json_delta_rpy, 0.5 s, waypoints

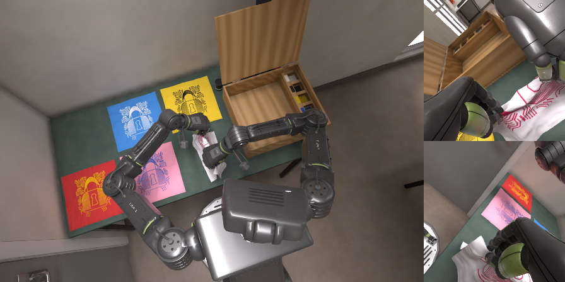R 305 20 108, 1 0 -100, -5 100 0, 0, tips 18 40 122, 23 53 125, 5 45 124, -13 47 122, -27 49 109. L 456 21 107, 0 0 -100, -1 100 0, 0, tips 15 -40 122, 22 -49 125, 3 -44 124, -12 -47 122, -28 -49 110. Base. Camera 43 82 1194, 32 -8 -95, -32 -95 -3

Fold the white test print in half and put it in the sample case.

{"right": {"position": {"x": 0.0, "y": -0.9, "z": 39.8}, "rotation": {"roll": 0.0, "pitch": 0.1, "yaw": 0.0}, "thumb": {"thumb_x": 1.0, "thumb_y": 26.8, "thumb_z": -13.9}, "index": {"index_x": -3.9, "index_y": -19.0, "index_z": -9.1}, "middle": {"middle_x": 0.3, "middle_y": -6.5, "middle_z": -3.9}, "ring": {"ring_x": 0.0, "ring_y": -0.1, "ring_z": 0.0}, "little": {"little_x": 0.1, "little_y": 0.0, "little_z": 0.0}}, "left": {"position": {"x": -0.1, "y": 0.3, "z": 40.5}, "rotation": {"roll": 0.0, "pitch": 0.1, "yaw": 0.0}, "thumb": {"thumb_x": 3.9, "thumb_y": -28.8, "thumb_z": -15.0}, "index": {"index_x": -2.6, "index_y": 16.2, "index_z": -8.6}, "middle": {"middle_x": 1.9, "middle_y": 5.8, "middle_z": -4.0}, "little": {"little_x": 0.3, "little_y": -0.5, "little_z": 0.0}}, "base": {"forward": 0.0, "left": 0.1, "turn_left": 0.0}}
